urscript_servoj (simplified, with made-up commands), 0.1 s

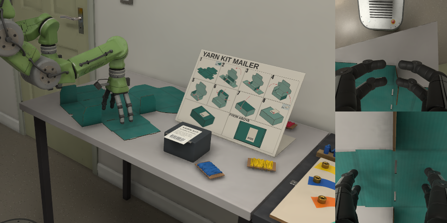R joints -12 2 29 71 135 127 56, 499 -108 34, -1 0 -100, -1 100 0, 126, tips 19 -74 147, 18 74 147, -18 74 147, -18 -74 146. L joints -14 -53 70 85 136 128 60, 332 128 83, 0 -3 -100, -1 100 -3, 20, tips 18 20 131, 18 -17 131, -18 -15 131, -18 17 131. Torso joints 769. Base. Camera -149 -1330 642, 54 74 -40, 82 -57 5
right: servoj([-0.2110, 0.0367, 0.4975, 1.2377, 2.3510, 2.2225, 0.9812])
right: rq_move(0)
right: set_thumb([0.019, -0.074, 0.147])
right: set_index([0.018, 0.074, 0.147])
right: set_middle([-0.018, 0.074, 0.147])
right: set_ring([-0.018, -0.074, 0.146])
left: servoj([-0.2487, -0.9198, 1.2271, 1.4831, 2.3720, 2.2258, 1.0416])
left: rq_move(214)
left: set_thumb([0.018, 0.020, 0.131])
left: set_index([0.018, -0.017, 0.131])
left: set_middle([-0.018, -0.015, 0.131])
left: set_ring([-0.018, 0.017, 0.131])
set_torso([0.769])
set_base([0.000, 0.000, 0.0000])

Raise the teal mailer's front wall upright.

right: servoj([-0.2037, 0.1131, 0.4513, 1.1771, 2.3863, 2.1641, 1.0095])
right: set_ring([-0.018, -0.075, 0.146])
left: servoj([-0.2646, -0.9161, 1.1778, 1.4950, 2.3830, 2.1773, 1.0865])
left: rq_move(230)
left: set_thumb([0.018, 0.016, 0.131])
left: set_index([0.018, -0.012, 0.131])
left: set_middle([-0.018, -0.009, 0.131])
left: set_ring([-0.018, 0.012, 0.131])
set_base([0.000, 0.000, -0.0001])
